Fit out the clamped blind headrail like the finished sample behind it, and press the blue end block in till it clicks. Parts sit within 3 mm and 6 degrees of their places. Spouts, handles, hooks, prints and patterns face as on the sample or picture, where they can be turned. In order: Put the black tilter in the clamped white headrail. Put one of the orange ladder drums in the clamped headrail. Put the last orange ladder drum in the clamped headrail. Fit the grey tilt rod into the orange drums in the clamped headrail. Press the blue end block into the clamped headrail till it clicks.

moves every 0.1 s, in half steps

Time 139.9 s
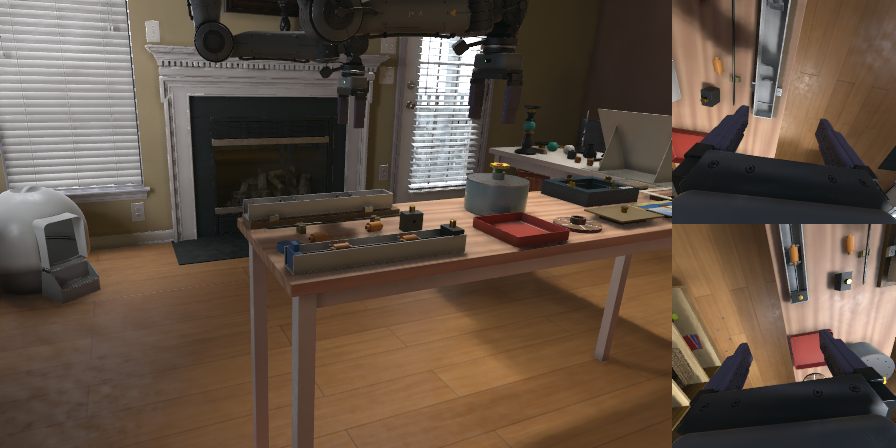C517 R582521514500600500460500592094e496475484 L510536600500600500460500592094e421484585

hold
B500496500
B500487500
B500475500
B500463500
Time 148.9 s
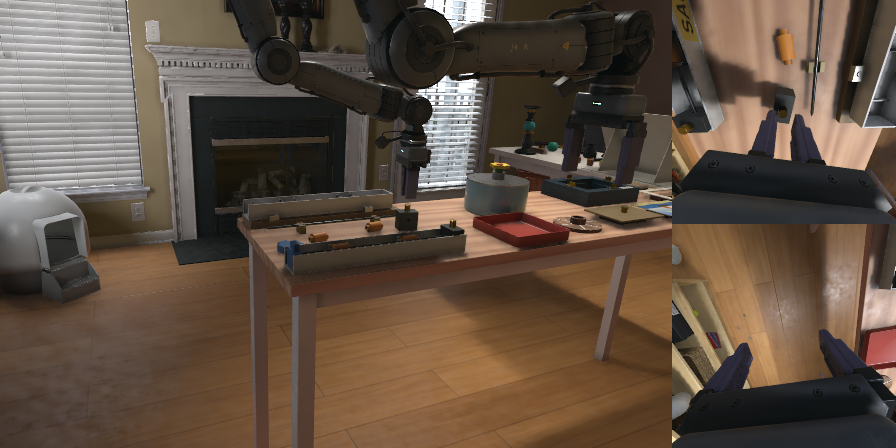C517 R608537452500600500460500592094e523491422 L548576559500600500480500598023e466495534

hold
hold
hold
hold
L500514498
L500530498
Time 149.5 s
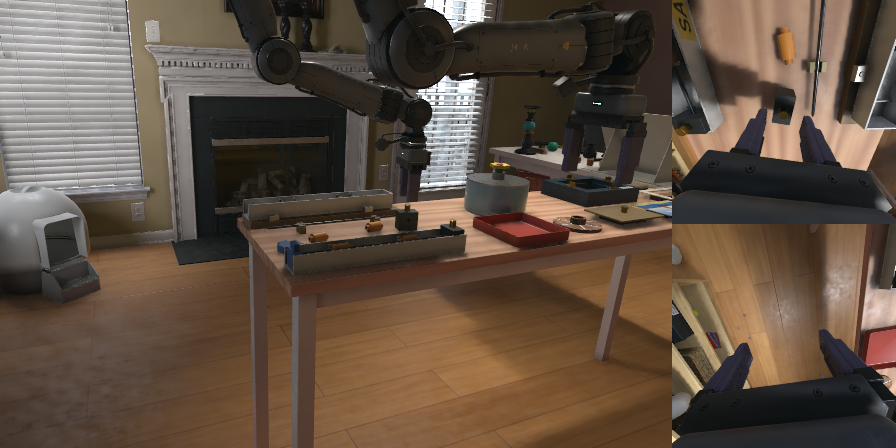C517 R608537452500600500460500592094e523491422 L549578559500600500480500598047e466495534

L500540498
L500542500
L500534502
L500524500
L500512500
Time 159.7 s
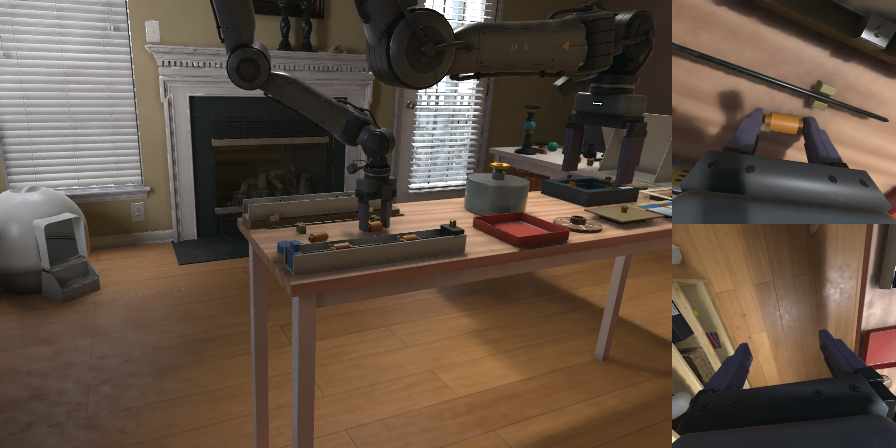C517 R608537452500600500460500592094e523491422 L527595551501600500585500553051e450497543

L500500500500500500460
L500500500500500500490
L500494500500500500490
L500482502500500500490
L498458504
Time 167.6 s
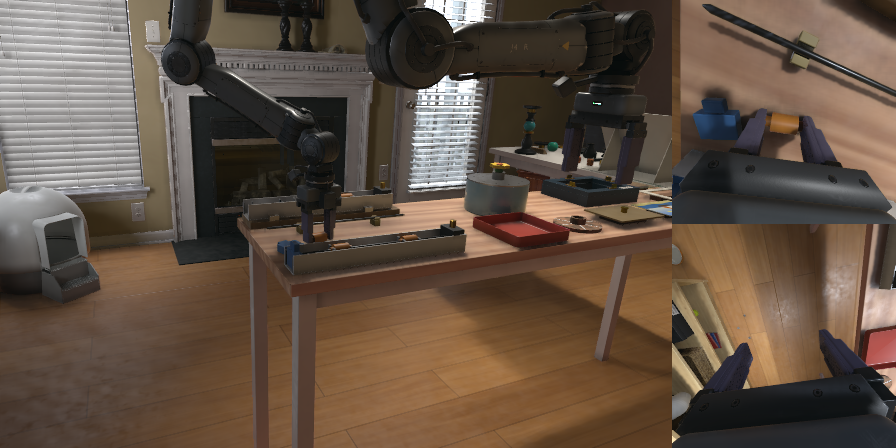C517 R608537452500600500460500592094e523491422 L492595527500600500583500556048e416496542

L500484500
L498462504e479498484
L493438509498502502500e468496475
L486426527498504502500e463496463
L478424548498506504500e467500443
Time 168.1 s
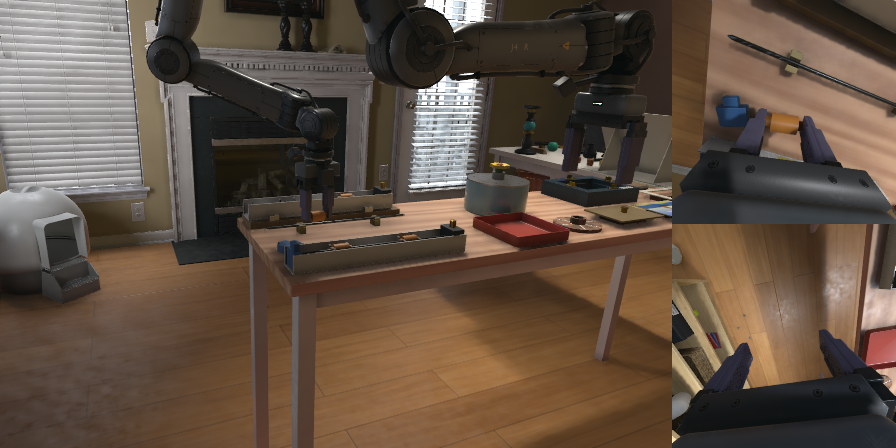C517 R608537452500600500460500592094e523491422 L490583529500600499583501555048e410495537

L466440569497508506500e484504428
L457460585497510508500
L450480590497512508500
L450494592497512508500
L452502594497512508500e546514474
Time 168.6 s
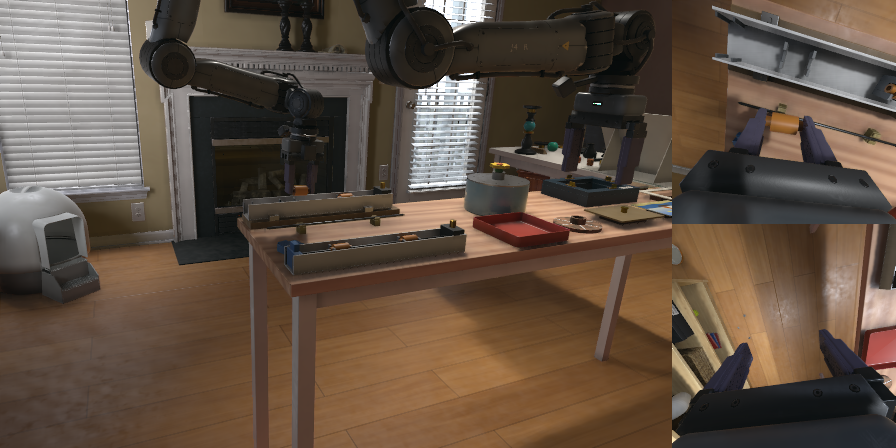C517 R608537452500600500460500592094e523491422 L477573555493600497589508546048e411497522

L454508588495512508500e546512480
L462522567495510506500e517504515
L474530550500506504500
L485526531
L495516510
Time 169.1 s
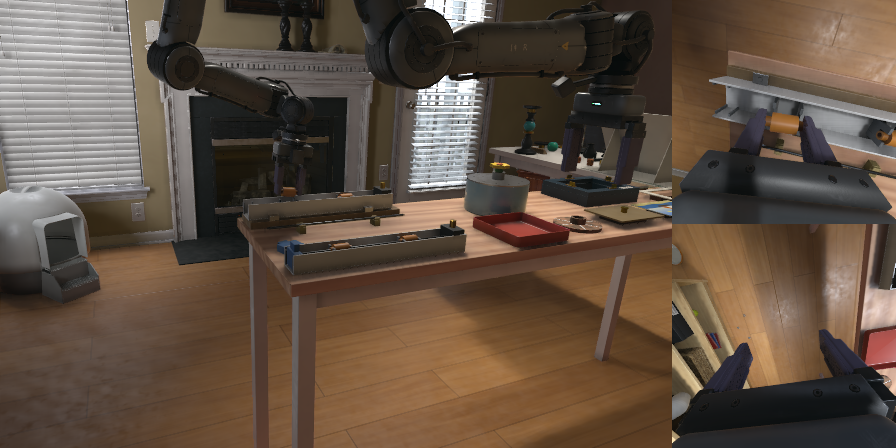C517 R608537452500600500460500592094e523491422 L469579569489599495591512540048e414498527

L500508498500500500500
hold
hold
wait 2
L502500500
L504500500
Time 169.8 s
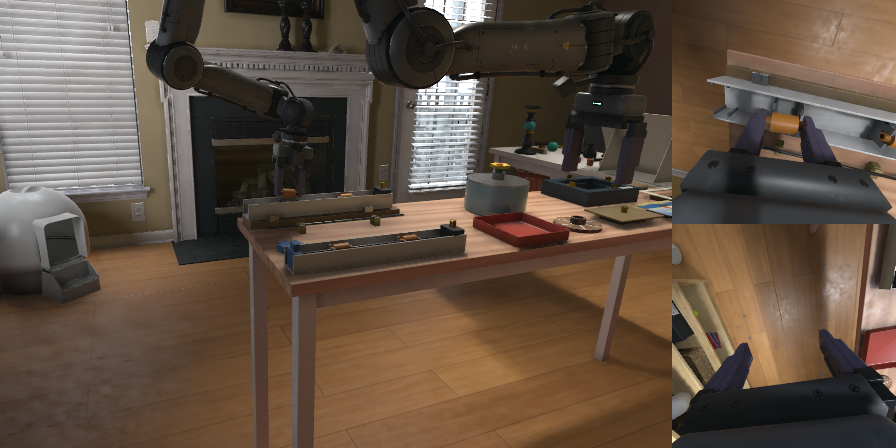C517 R608537452500600500460500592094e523491422 L469580568489599495591512540048e413497528

hold
hold
hold
L500506500
L500512502498502500500
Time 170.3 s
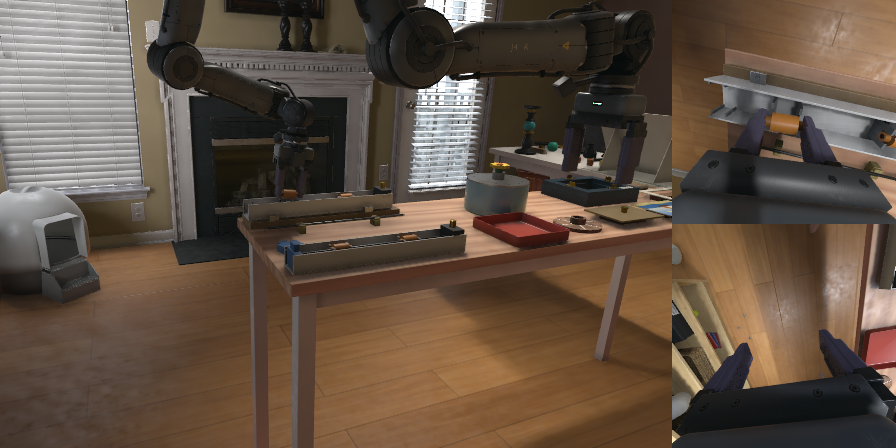C517 R608537452500600500460500592094e523491422 L470581568489599495591512540048e413497528

L502508504
L506502503500500500500
L504504500502500498500
L502508500502500496500
L502514502503500490500
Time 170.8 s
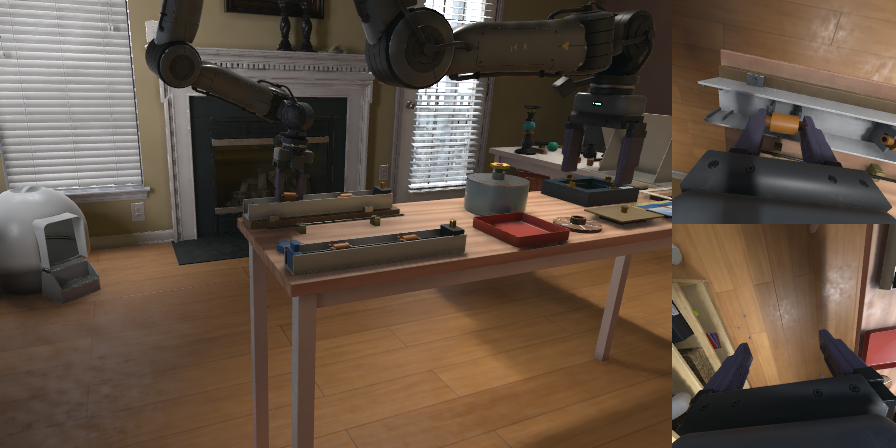C517 R608537452500600500460500592094e523491422 L470583569491599496591510539048e411497531

L502520500505500486500
L502518500505500486500
L502512500505500490510
hold
L500502500500500498500
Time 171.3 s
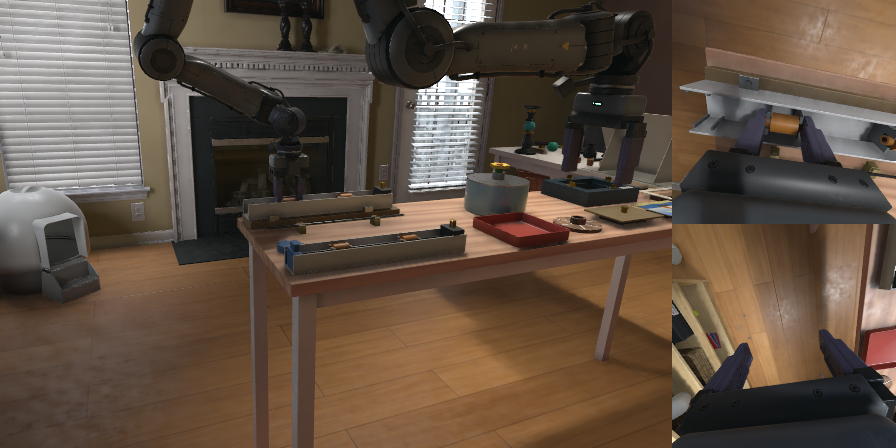C517 R608537452500600500460500592094e523491422 L470586569499600499592501540048e403493534

hold
hold
hold
L500498498
L500494498
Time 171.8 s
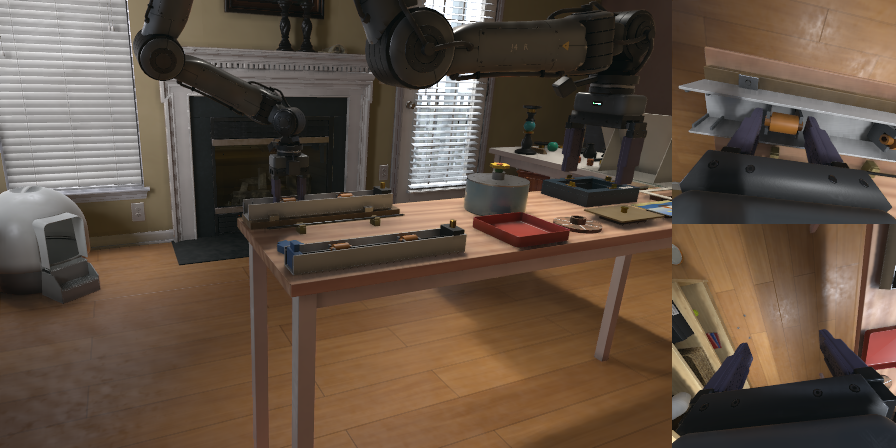C517 R608537452500600500460500592094e523491422 L470586569500600499592501540058e402493534

L500488500
L500470500
L500452500
L500444500
L500446500500500500464
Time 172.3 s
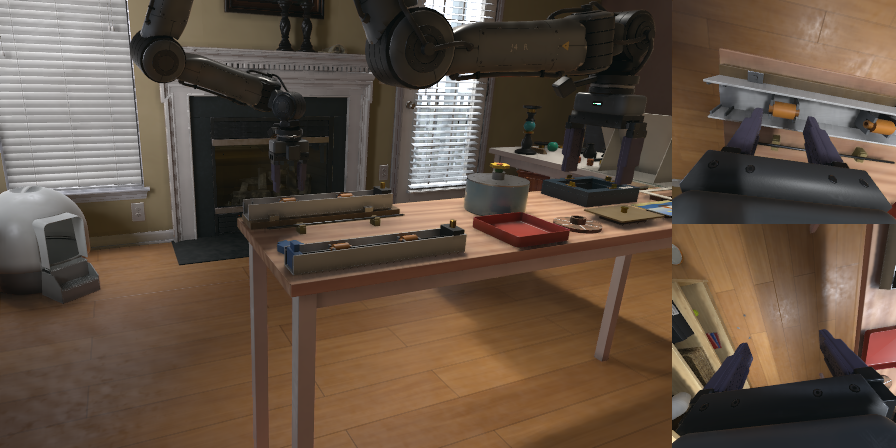C517 R608537452500600500460500592094e523491422 L470575569500600499592500540058e404494529

L500462500
L500482500
L500494500
hold
hold
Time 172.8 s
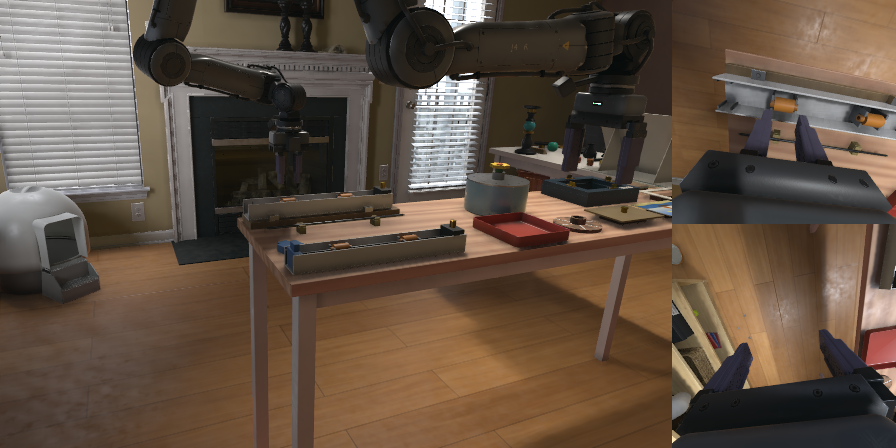C517 R608537452500600500460500592094e523491422 L470571569500600499592500540027e407496526

hold
hold
hold
B497499500
B488498500
B475495500
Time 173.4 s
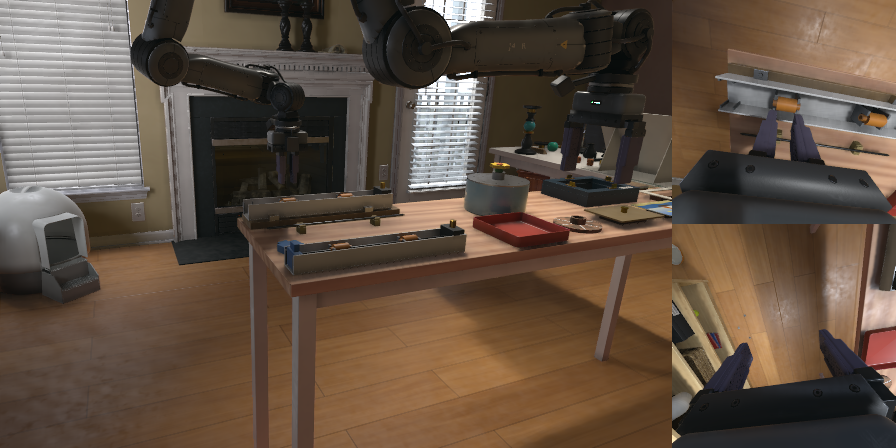C517 R607537451500600500460500592094e522491421 L469571568500600499592500540022e406496524

B462492500
B451490500
B444489500
B441489500
B441489500
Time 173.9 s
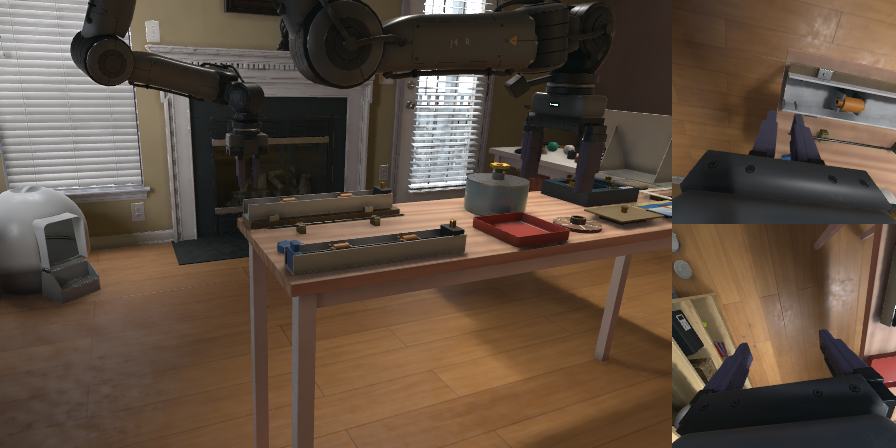C517 R581537433500600500460500592094e499491406 L443571550500600499592500540022e383496509

B444489499
B450490499
B458491500
B469493500
B481496500
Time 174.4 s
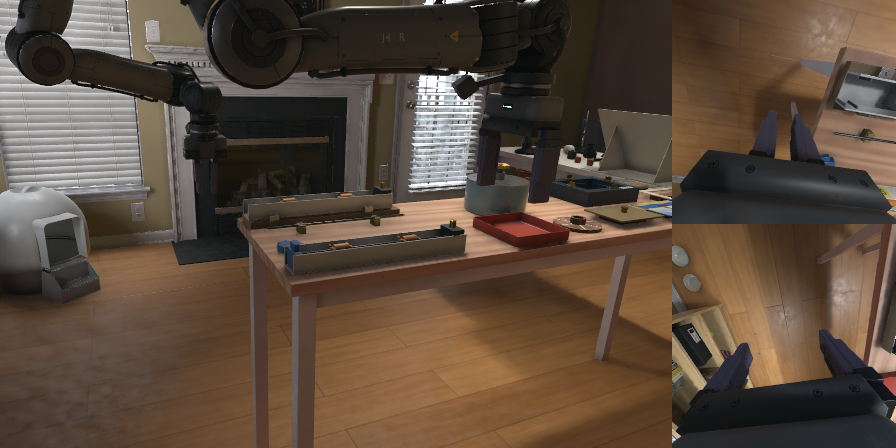C517 R561538419500600500460500592094e477491390 L423571536500600499592501540022e361496494

hold
hold
hold
hold
hold
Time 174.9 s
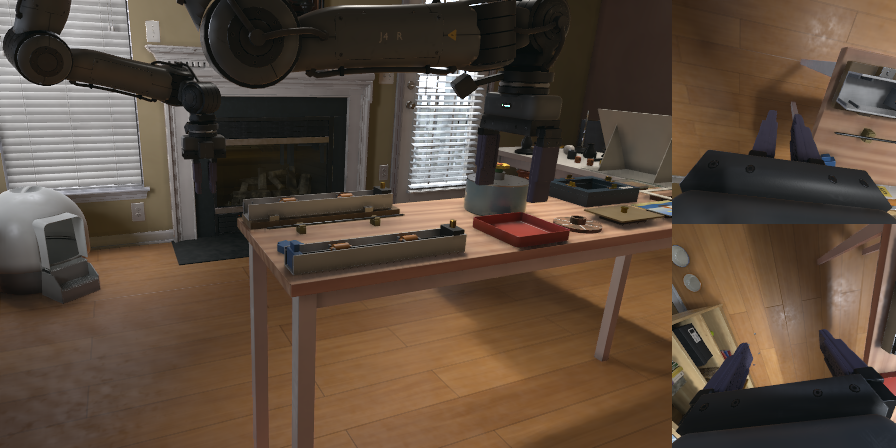C517 R561537419500600500460500592094e476491390 L423571536500600499592500540022e360496493

hold
hold
hold
L506502499500496500500
L516506497498488500500e509502507
L530510497496480498500e515504513
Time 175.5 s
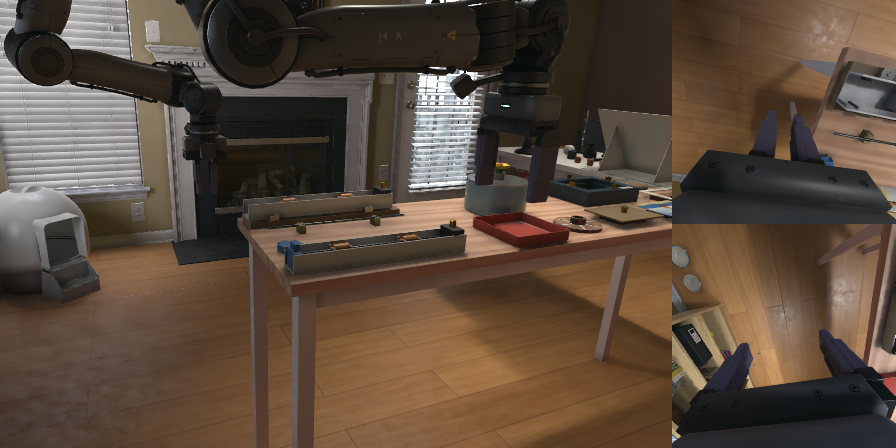C517 R561537419500600500460500592094e476491389 L425572536500600499590501543022e361496493

L543512496496472498500e523506518
L553516493496462498500e530510523
L563518493494454497500e536510527
L569518494494448499500e544508530
L573518494496442502500e547504534
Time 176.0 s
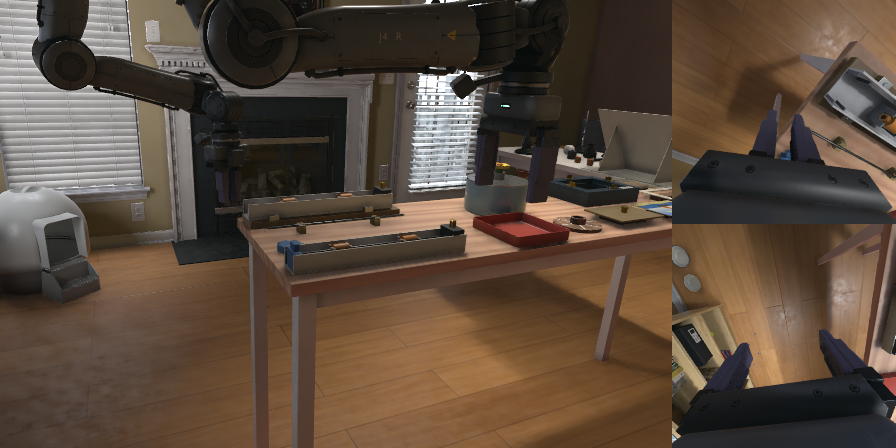C517 R561537419500600500460500592094e476491389 L440576534503600495567502574022e370498500

L575520496496438502500e549504536
L570518500496436502500e551502537
L566516506498436504500e551498537
L562516507499436506500e549494534
L555514513502438504500e545494534
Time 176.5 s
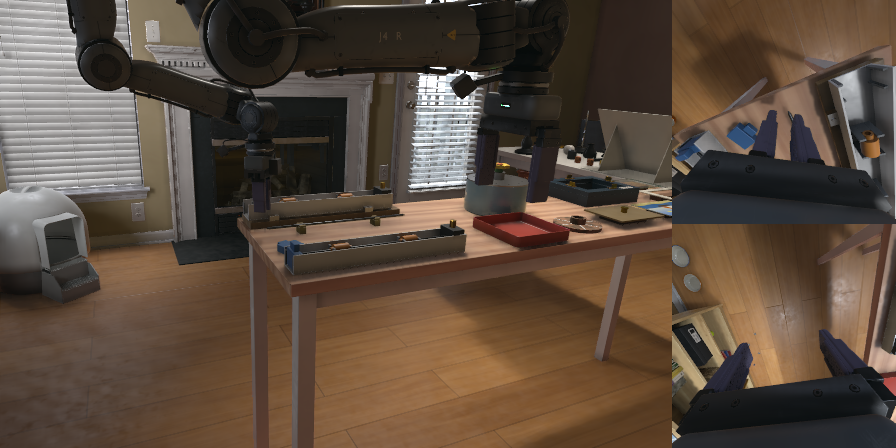C517 R561537419500600500460500592094e476491389 L459581535503600494513505599022e385498510

L547510516504444504500e539492532
L537508517504450504500e538492527
L531508517504456504500e532492523
L523506516504462502500e525492518
L517504514504472500500e517494514
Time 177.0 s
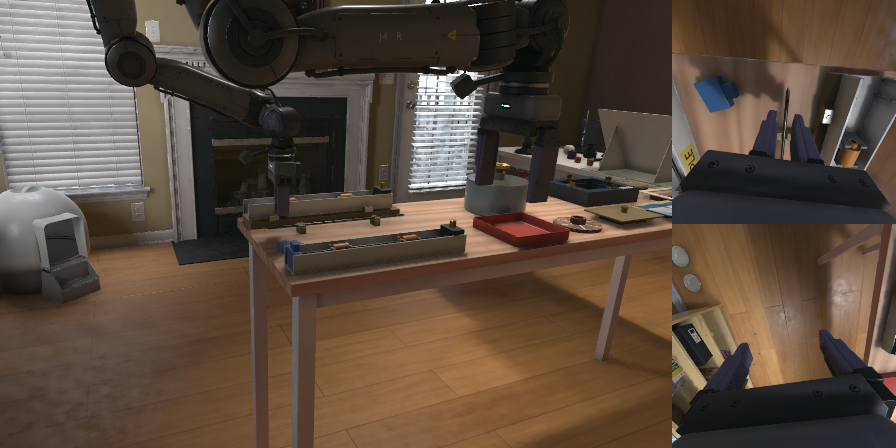C517 R561537419500600500460500592094e476491389 L469584539500600498467502594022e394496517

L509502509504484500500e511496509
L504500504
L502500502500498500500
L500500500
hold
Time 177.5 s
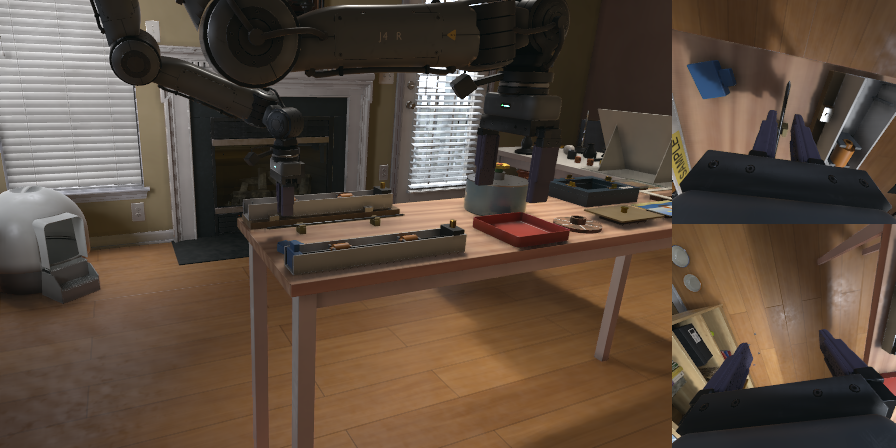C517 R561537419500600500460500592094e476491389 L471584540500600500460500592022e396495519

hold
hold
L500512498
L500526498
L500536498
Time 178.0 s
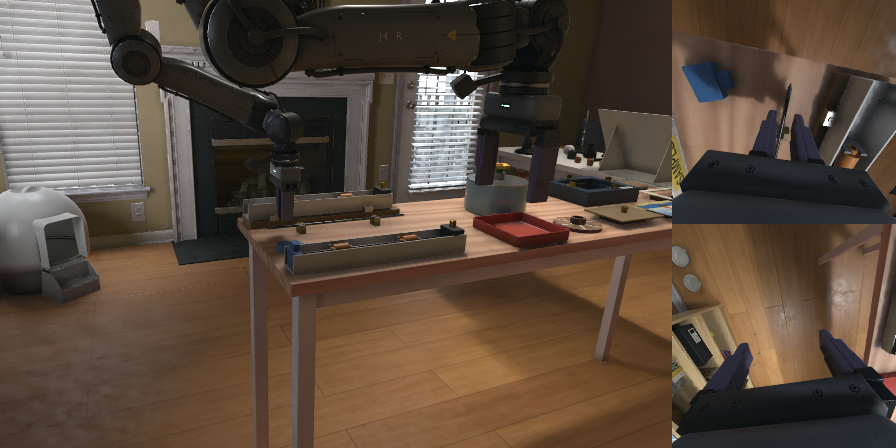C517 R561537419500600500460500592094e476491389 L471588540500600500460500592022e396495519

L500540500
L500534500
L500520502
L498510500
hold
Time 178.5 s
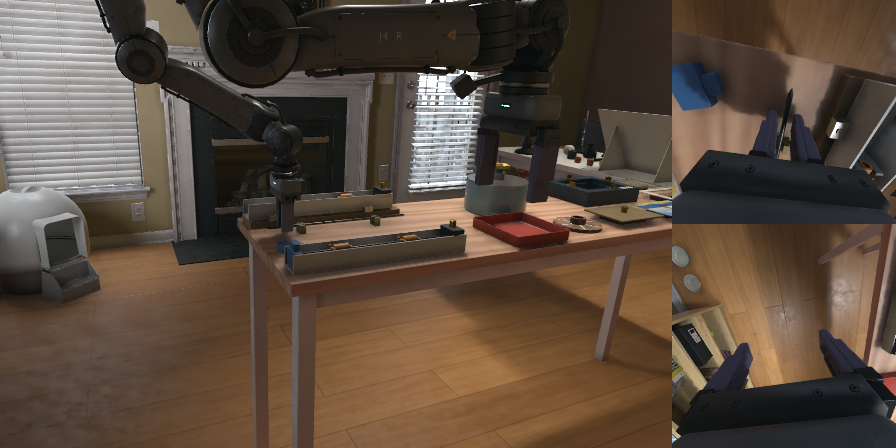C517 R561537419500600500460500592094e476491389 L470594540500600500460500592022e399494520

hold
L500500500502500500478
hold
hold
hold
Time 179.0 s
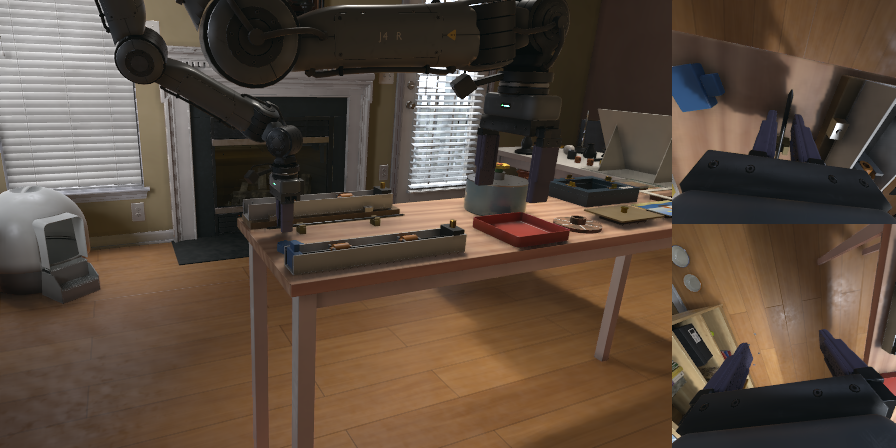C517 R561537419500600500460500592094e476491389 L470594540500600501460499592018e398494520

hold
hold
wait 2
L500498500
L500492500
L498484500
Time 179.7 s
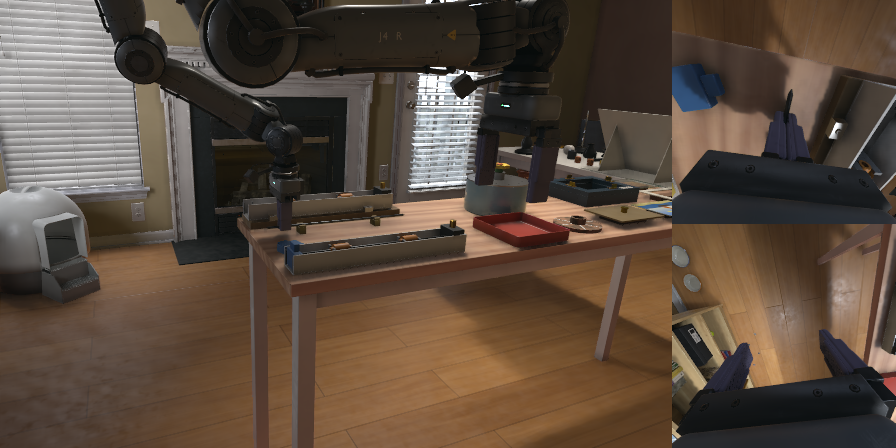C517 R561537419500600500460500592094e476491389 L470594540500600501460499592005e398494520

L484462497498500500500
L464444495
L434444492
L411452488
L399466487
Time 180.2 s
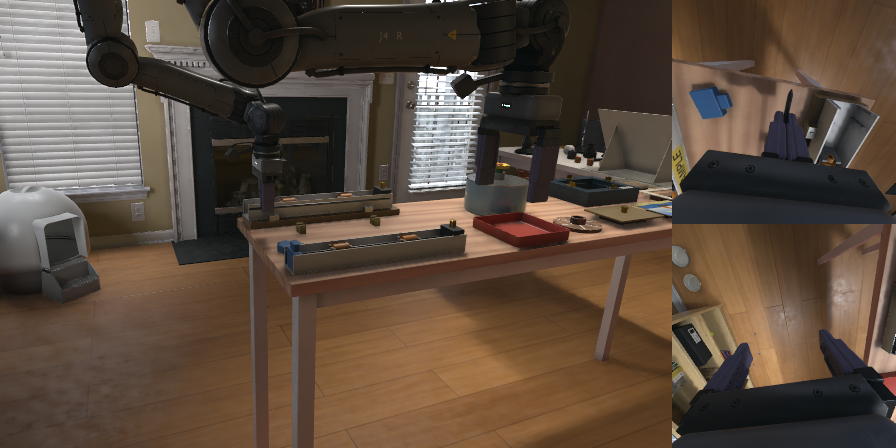C517 R561537419500600500460500592094e476491390 L457581538500600500460500592005e383497515

L395478489
L393486489e401482485
L391492487e398474491
L391496487e401466487
L393500487e401458485
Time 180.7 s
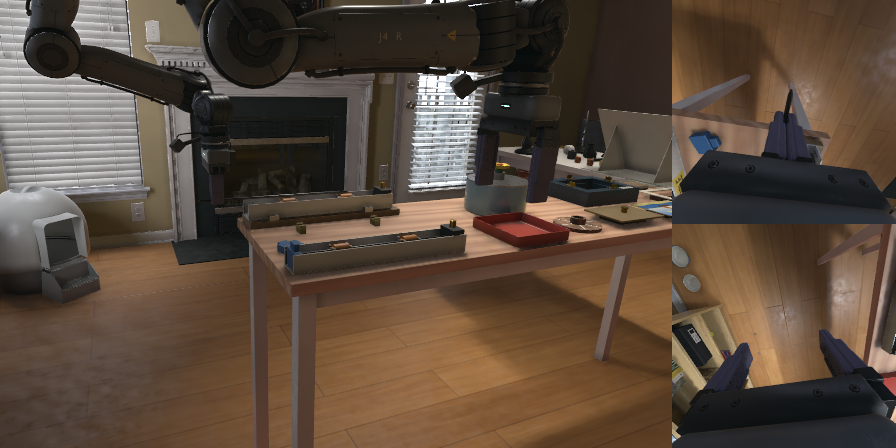C517 R561537419500600500460500592094e476491390 L427577535500600500460500592005e356491509

L393502487e403450490
L393502489e407446488
L393502489
L393504487
L393508487500500498500
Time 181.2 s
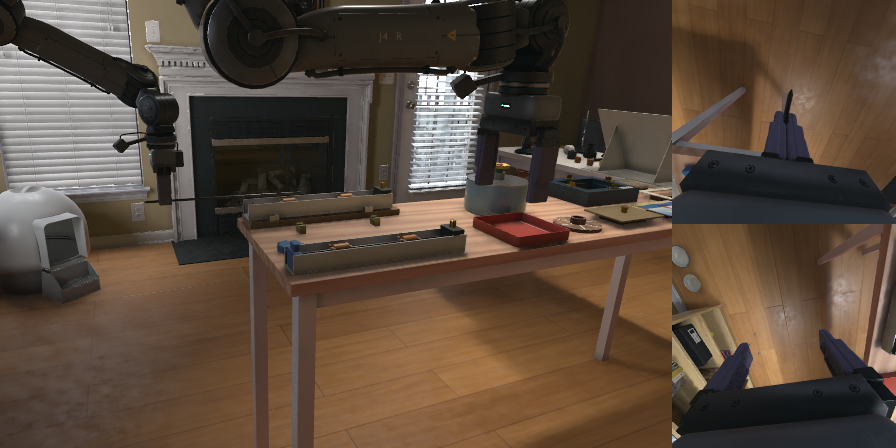C517 R561537419500600500460500592094e476491390 L400577531499600500460500592005e331476506

L397514487
L420530493
L448542496
L476534496
L494520497
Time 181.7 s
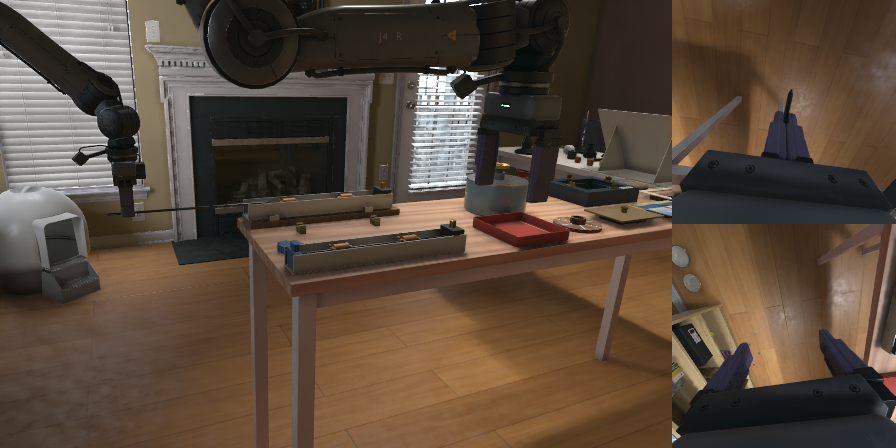C517 R561537419500600500460500592094e476491389 L379585529500600500460500592005e323468502

L502508500
hold
hold
L515500509
L531500517500500498500
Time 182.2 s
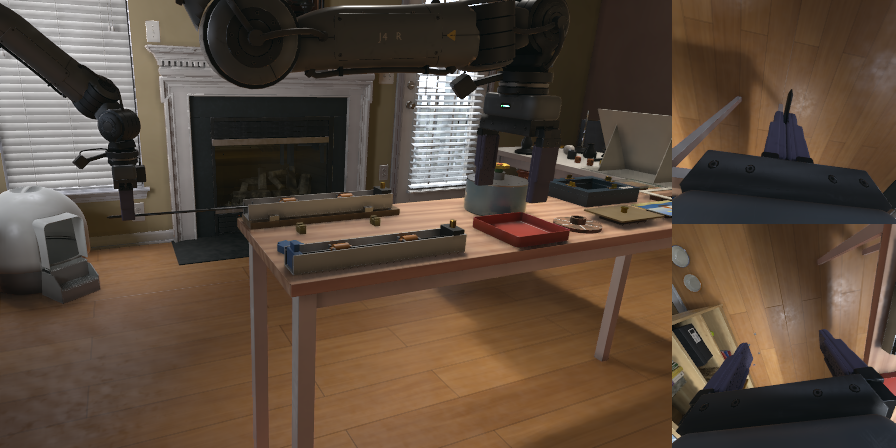C517 R561537419500600500460500592094e476491389 L379587529500600500460500592005e325469503

L533498517
L521498510
L519500508
L521500510
hold
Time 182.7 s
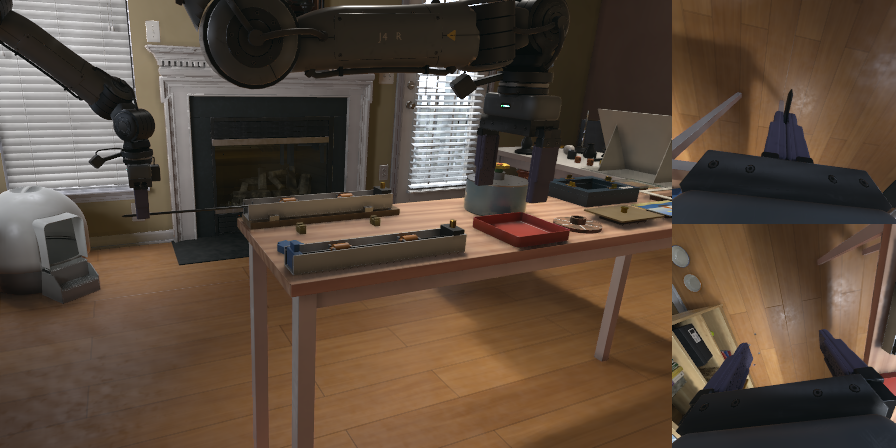C517 R561537419500600500460500592094e476491389 L387587533500600500460501592005e329473505

L504498502
hold
hold
L506500503
L514500505
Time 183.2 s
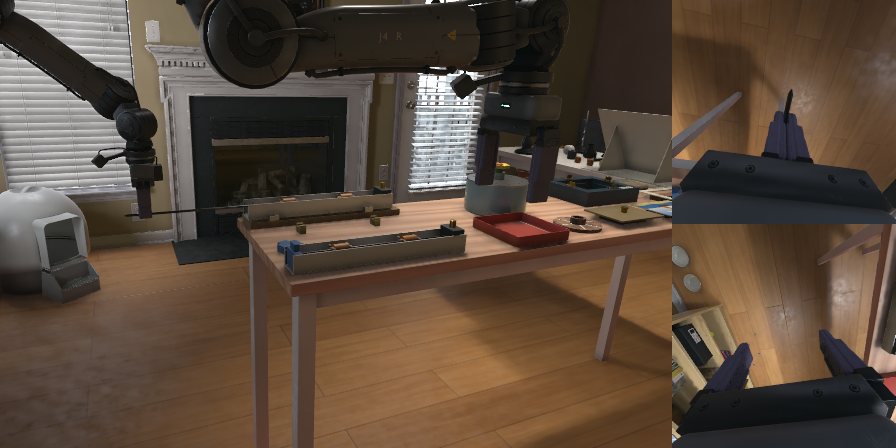C517 R561537419500600500460500592094e476491389 L388587533500600500460501592005e329473505

L533500515
L554500523
L574498530
L583498535
L587498538
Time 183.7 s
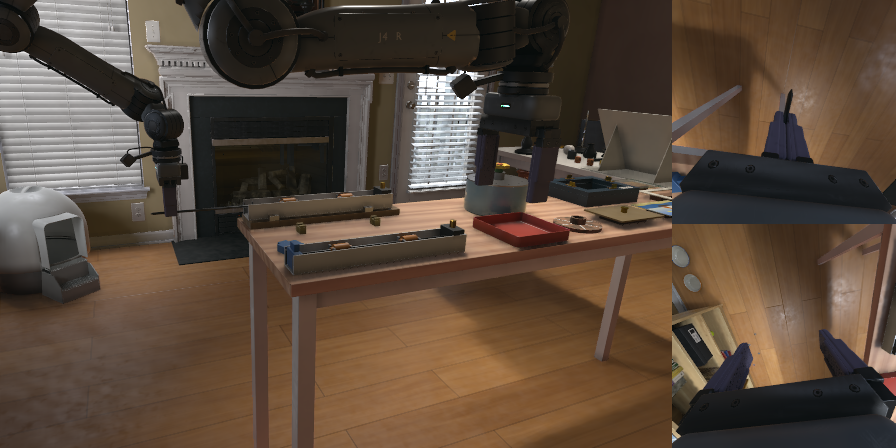C517 R561537419500600500460500592094e476491389 L403587540500600500460501592005e340482510

L585500537
L577500535
L568498530
L550498522
L535498515
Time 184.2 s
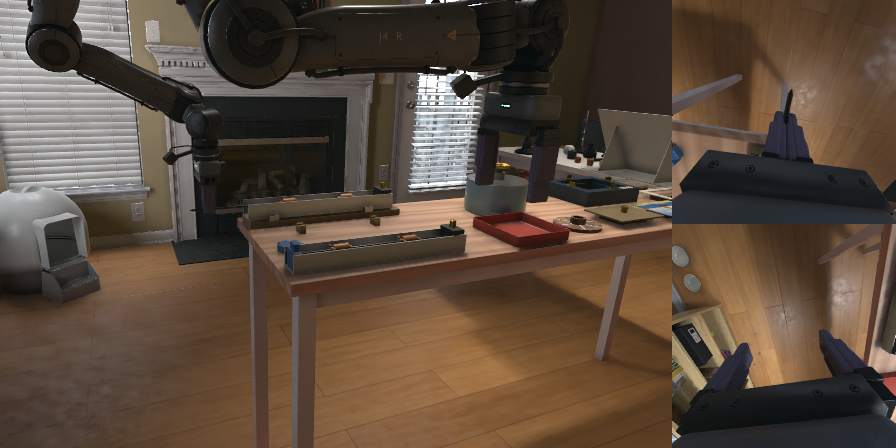C517 R561537419500600500460500592094e476491389 L423587548500600499460501592005e357490516

L521500508
L512500505
hold
L502498502
hold
hold
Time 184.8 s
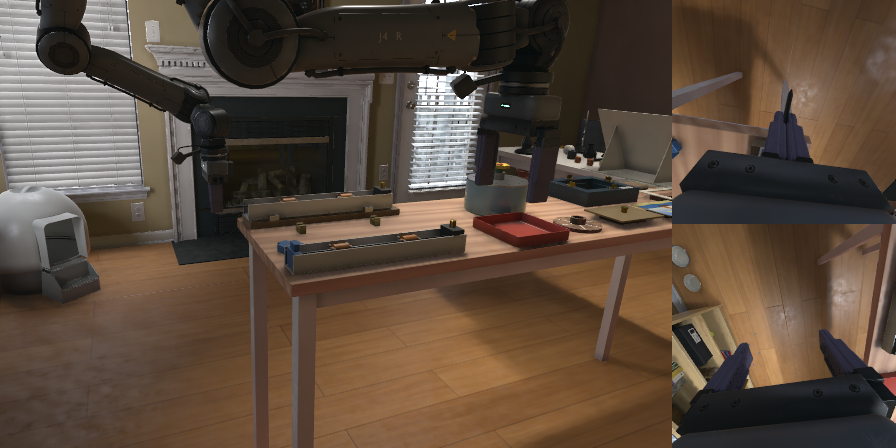C517 R561537419500600500460500592094e476491389 L426587550500600500460501592005e360490517

L506500503
L514500505
L537498515
L558498525
L577498535
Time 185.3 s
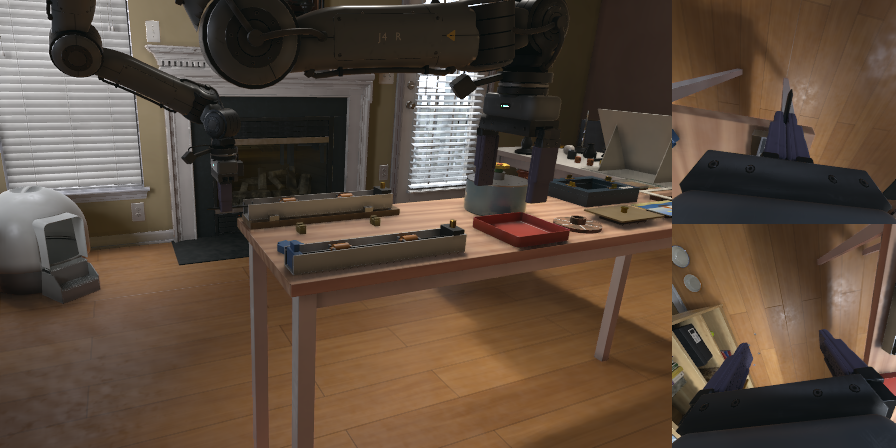C517 R561537419500600500460500592094e476491389 L433587553500600499460501592005e367492520

L583500535
L577498533
L566498528
L550498524
L538500519
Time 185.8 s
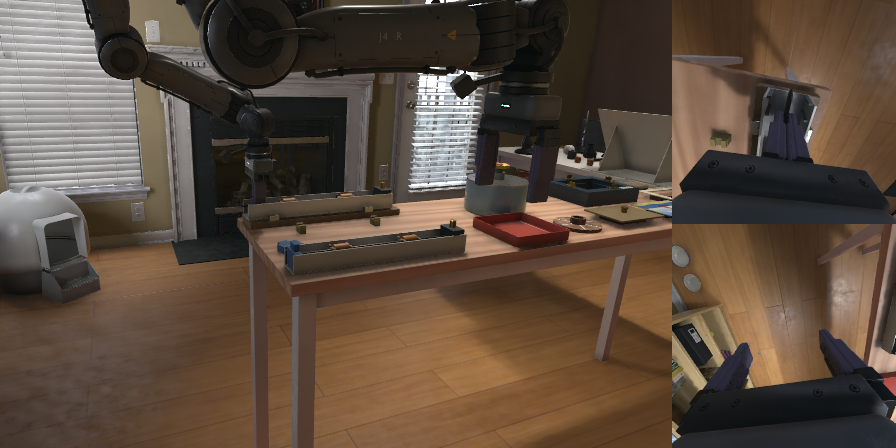C517 R561537419500600500460500592094e476491389 L453587561500600499460501592005e387492526

L533500515
L531498513
L523498510
L513500507500500500513
hold
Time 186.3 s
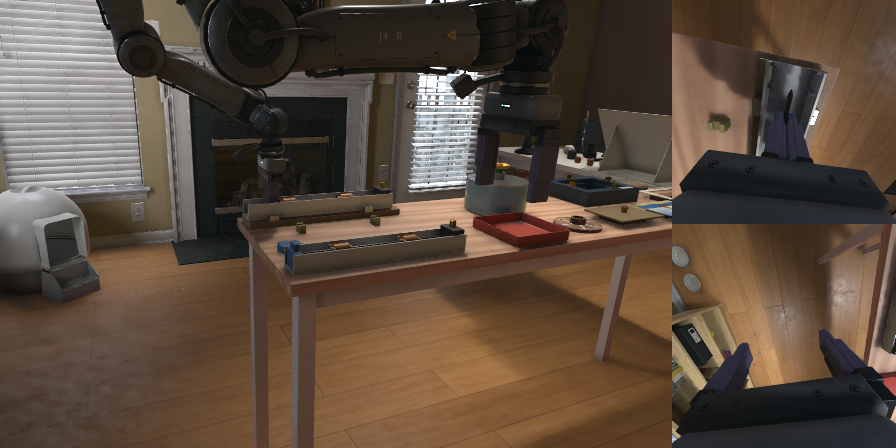C517 R561537419500600500460500592094e476491389 L460587564500600499460501592005e395491529

hold
hold
hold
hold
hold
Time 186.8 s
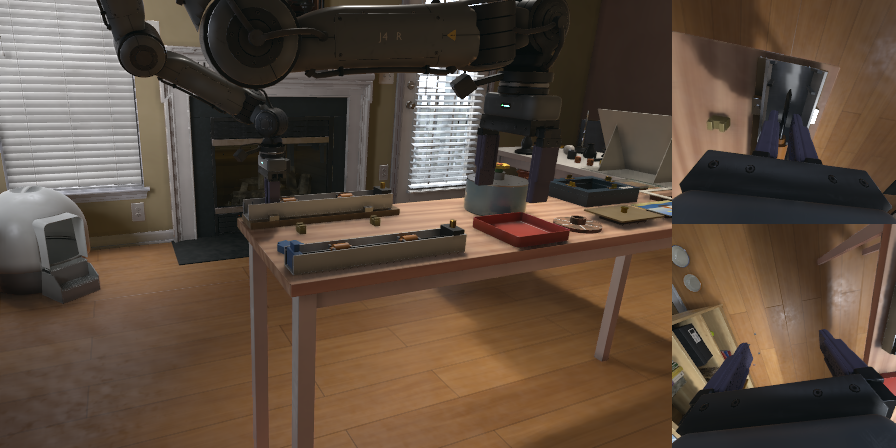C517 R561537419500600500460500592094e476491389 L460587564500600499460501592018e394491528

hold
L500492500
L500484498
L503464494500494500500
L503450486500488500500
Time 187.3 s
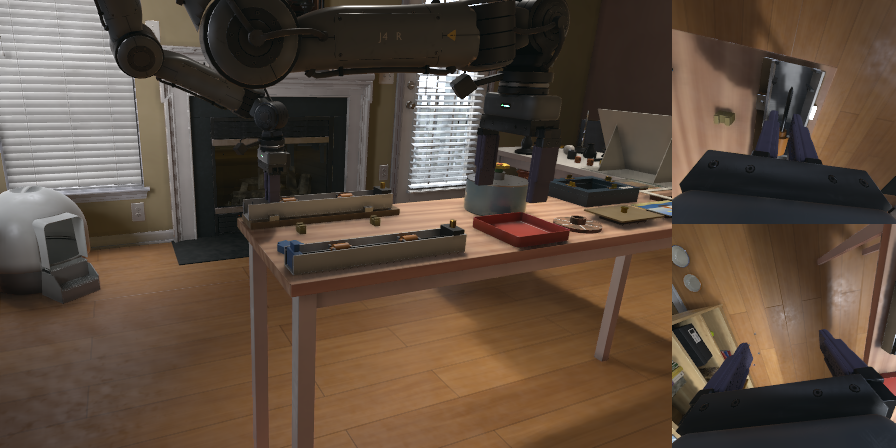C517 R561537419500600500460500592094e476491390 L460581564501600500457501590018e393492527

L506460480500478500500
L506484472500468500523
L509496467500464500500
L507500466500464500500
L507500470500464500500
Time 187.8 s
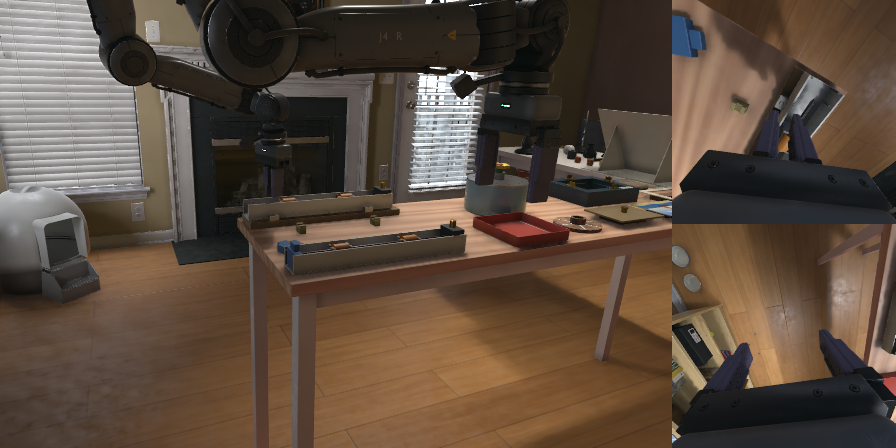C517 R561537419500600500460500592094e476491389 L462577556501600500432501573024e392496518

L507500468500464500500
L509500469500464500500
L509502469500464500500
L509500469500464500500
L507500468500464500500
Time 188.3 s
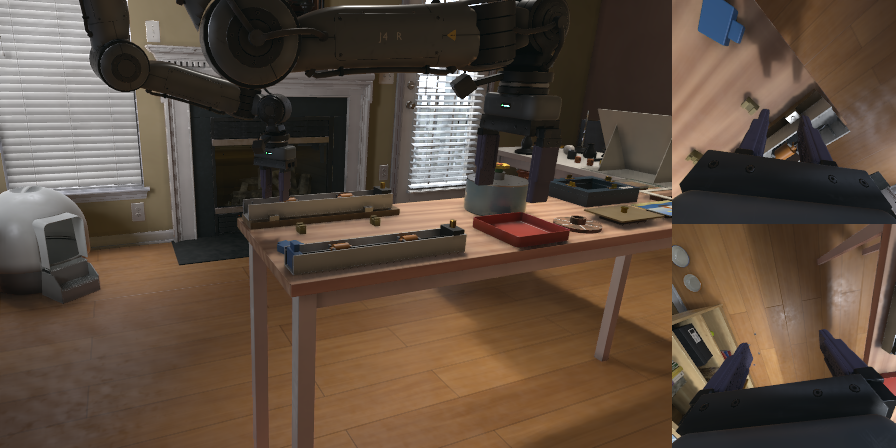C517 R561537419500600500460500592094e476491389 L464577547501600500411501545041e391499508

L507500468500464500500
L507500468500464500500
L509502469500464500500
L509500471500464500500
L507500468500464500500
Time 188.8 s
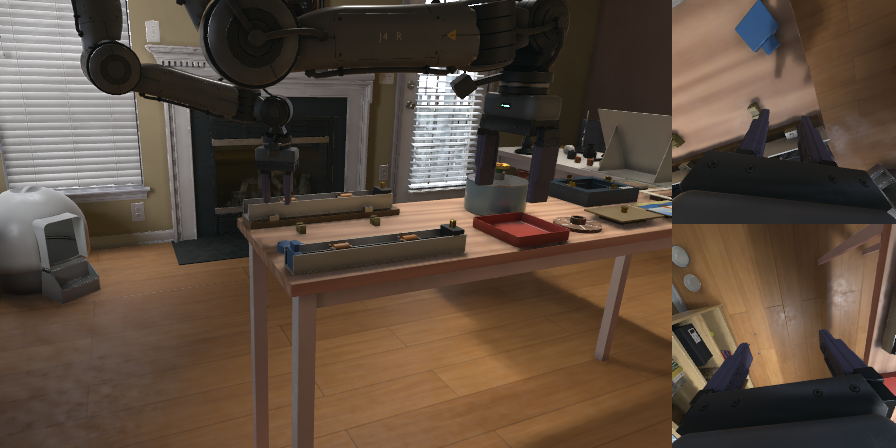C517 R561537419500600500460500592094e476491389 L466577539501600500401501511041e390500500

L507500468500464500500
L509500469500466500500
L509500469500466500500
L507500468500464500500
L507500468500464500500
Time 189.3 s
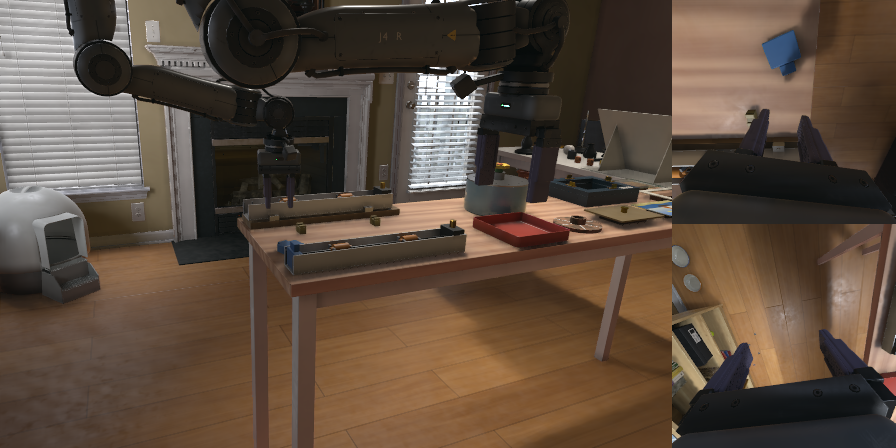C517 R561537419500600500460500592094e476491389 L468577531500600500402500481041e389501495

L509500471500464500500
L509500471500464500500
L507500468500464500500
L507502468500464500500
L507504468500464500500
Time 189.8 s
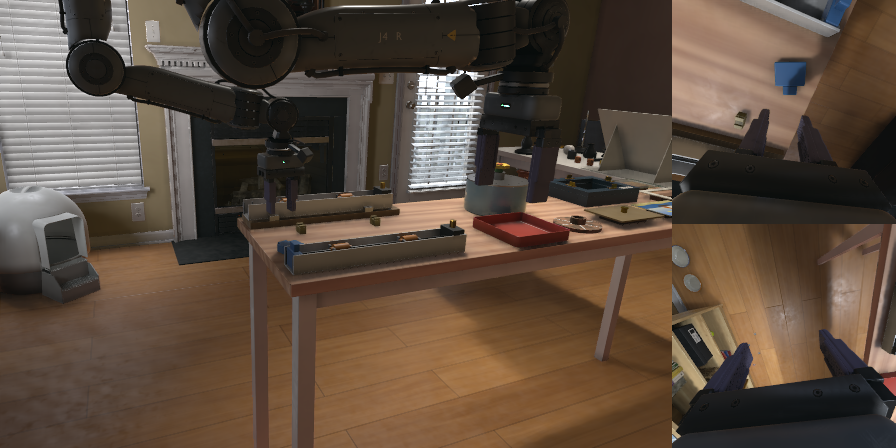C517 R561537419500600500460500592094e476491389 L470577521500600500416500445041e388501491

L509510471500468500500
L506532480500476500500
L503550490500486500500e511500509
L500542496
L500524500
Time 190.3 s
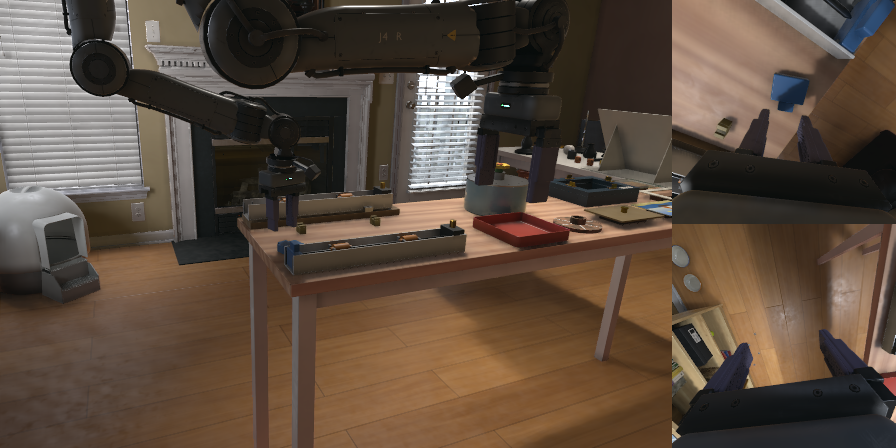C517 R561537419500600500460500592094e476491389 L471586517500600500426500433041e390501491

hold
hold
hold
hold
hold
L498514500
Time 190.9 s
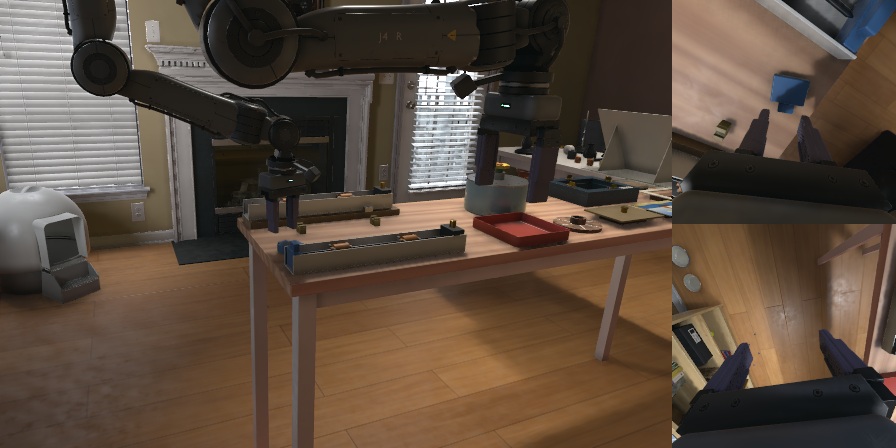C517 R561537419500600500460500592094e476491389 L471587517500600500426500433041e391501491

L498526498
L500536498
L500538500
L500532500
L500520500
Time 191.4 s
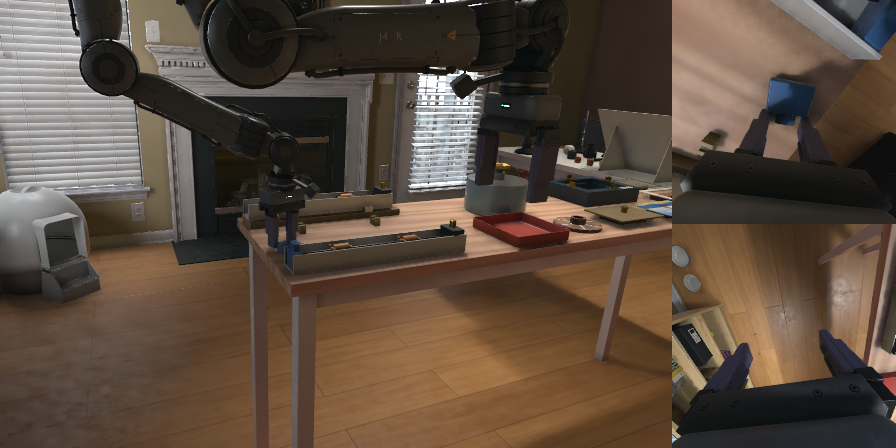C517 R561537419500600500460500592094e476491389 L471596517500600500426500433041e394501492

L500510500
hold
hold
L500500500500498500460
hold
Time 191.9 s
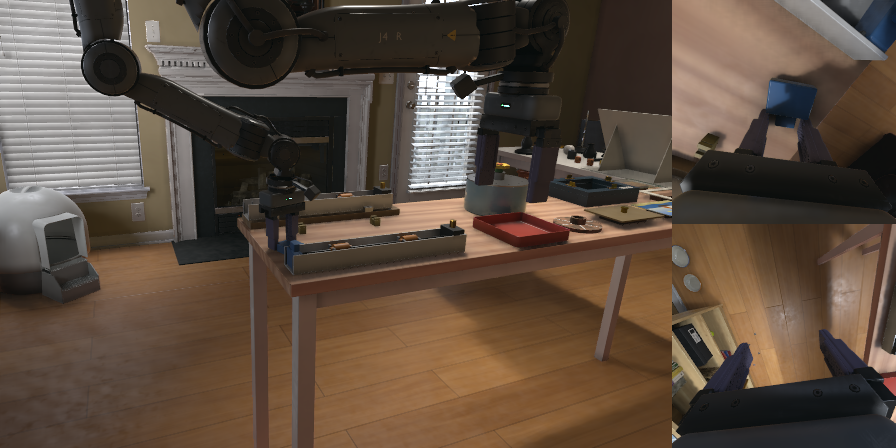C517 R561537419500600500460500592094e476491389 L471597517500600500427500432041e395501492

hold
hold
hold
hold
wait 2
L500498500
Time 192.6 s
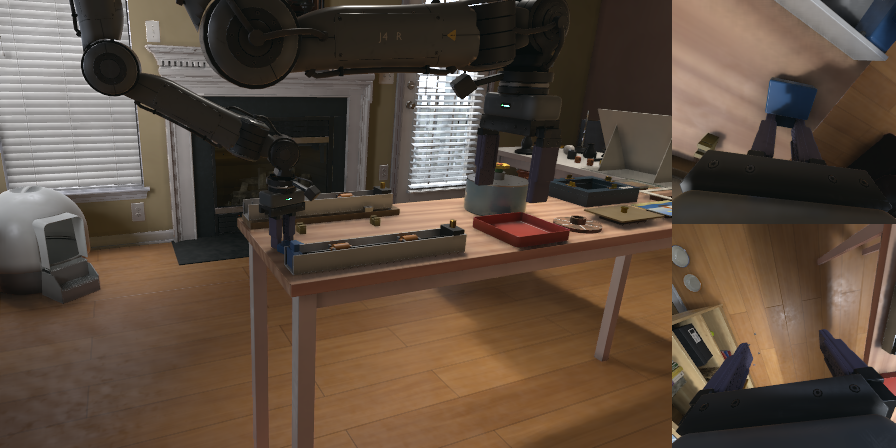C517 R561537419500600500460500592094e476491389 L471597517500600500427500432024e395501492

L500494500
L500484500500502500500
L498458502500504500500
L496434504500510500500
L495424508500520500500
